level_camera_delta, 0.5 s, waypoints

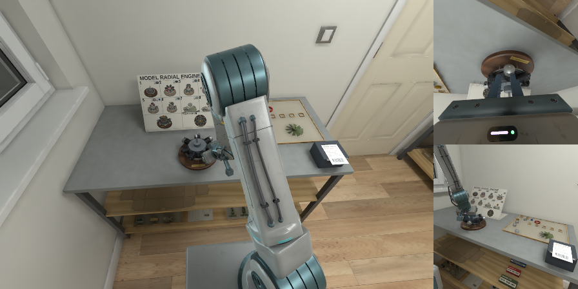R -32 672 540, -33 81 49, -83 0 -56, 19. Base. Head -5 48. Camera 768, 0 74 67, 100 0 0

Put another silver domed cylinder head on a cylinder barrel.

R530495510489474490515 B500500500
